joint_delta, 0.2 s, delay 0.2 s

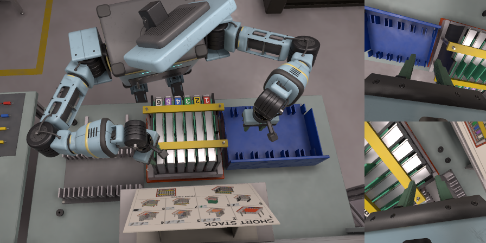R joints 117 37 -78 116 93 -89 24, 446 -99 1058, 14 19 -97, 83 -56 0, 45. L joints 131 54 -85 107 106 -105 44, 453 273 1122, 1 0 -100, -22 -98 0, 44. Torso joints 436. Base. Camera 741 -84 2119, -35 10 -93, 26 97 1

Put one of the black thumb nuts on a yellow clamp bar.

R411680487568429613403500 L499500499500499500500500 B500500500
